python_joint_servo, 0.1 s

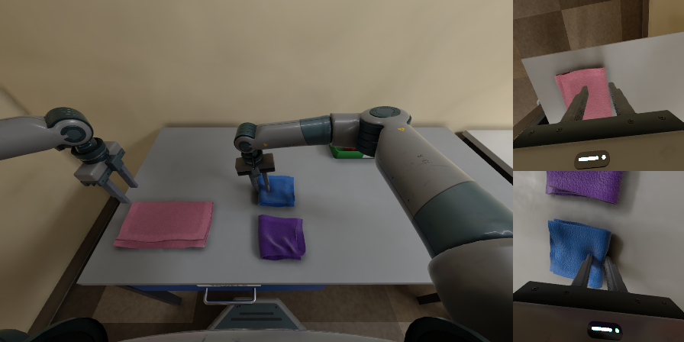R joints 82 12 -101 93 -100 89 -97, 567 -23 820, 0 -20 -98, 0 98 -20, 30. L joints 103 72 -113 119 88 -79 -44, 486 425 911, 0 0 -100, 100 -1 0, 51. Torso joints 701. Base. Head 0 49. Camera 133 3 1423, 66 0 -75, 0 -100 0
right.servo_j([1.435, 0.204, -1.768, 1.622, -1.746, 1.549, -1.691])
right.gripper.move(0.030)
left.servo_j([1.796, 1.257, -1.974, 2.068, 1.543, -1.371, -0.775])
left.gripper.move(0.051)
torso.move(0.701)
base.move(0.000, 0.000, 0.000)
head.move(-0.001, 0.851)

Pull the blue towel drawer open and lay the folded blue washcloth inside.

right.servo_j([1.437, 0.191, -1.784, 1.607, -1.745, 1.569, -1.689])
right.gripper.move(0.023)
left.servo_j([1.797, 1.256, -1.974, 2.068, 1.544, -1.372, -0.776])
